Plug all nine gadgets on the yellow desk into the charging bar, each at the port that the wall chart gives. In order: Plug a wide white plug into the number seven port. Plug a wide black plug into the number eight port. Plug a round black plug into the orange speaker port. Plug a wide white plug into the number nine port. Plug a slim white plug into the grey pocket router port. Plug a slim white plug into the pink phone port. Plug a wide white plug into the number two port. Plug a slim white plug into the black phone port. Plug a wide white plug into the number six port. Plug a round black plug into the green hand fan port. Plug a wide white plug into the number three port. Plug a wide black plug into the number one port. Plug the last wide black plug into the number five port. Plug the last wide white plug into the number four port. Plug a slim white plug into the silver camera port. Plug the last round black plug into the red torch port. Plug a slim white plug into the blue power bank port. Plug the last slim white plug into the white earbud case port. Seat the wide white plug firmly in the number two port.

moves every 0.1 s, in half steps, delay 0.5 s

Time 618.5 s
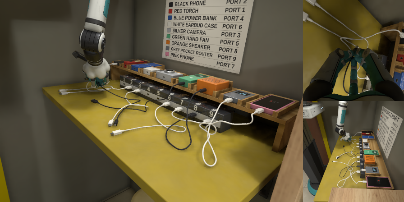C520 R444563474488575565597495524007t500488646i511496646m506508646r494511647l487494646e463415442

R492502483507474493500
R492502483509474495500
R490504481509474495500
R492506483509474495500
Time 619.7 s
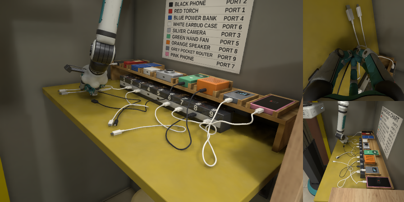C520 R438568464462568562567474570007t500488646i511496646m506508646r494511647l487494646e473424432

R497490494498500502500t500497501i503500501m502503501r498501500l498501501
R497486494489500507500t500495501i505499501m503505501r496503500l495501500
R499482494479500512500t500499500i502499500m501502500l498501499
R500480498470500515500t500496500i505498500m503504500r495504499l494500499
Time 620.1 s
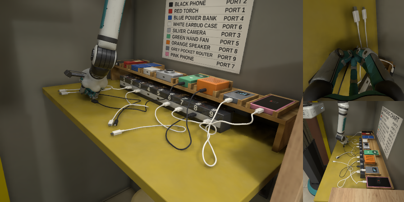C520 R438569464460567562564471572008t500488646i511496646m507509646r494511647l488494646e473426431

R500480500470500515500t500493500i507497500m504506500r496505500l493498500
R500486500474500513500t500493500m504506500
R500492498479500510500l497498500
R498494498479500510500l499499500
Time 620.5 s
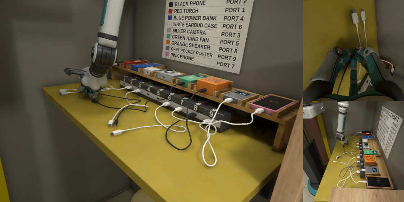C520 R437567463458569558565478573017t500483647i515495647m509513647r490514647l484495647e472421432

R498494498479500512500i501500500
R498494500481500510500
R498494498485500508500
R498496498491500507500
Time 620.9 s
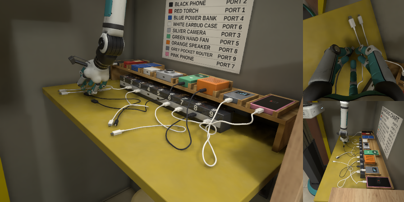C520 R437564463450575543566500575030t500477647i522493647m513518647r486519647l477493647e468415436

hold
hold
R500506500
R500514504500504500500
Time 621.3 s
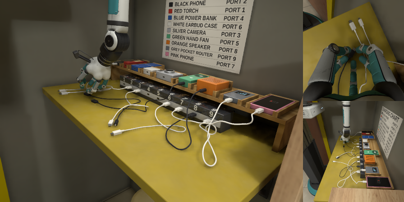C520 R437563462445577532566517574032t500476647i523492647m514520647r486519647l477493646e466413438

R497522508502506498500
R499526508502506498500
R498520502
R500512498t500502500i498501500m499498500r501498500l501500500
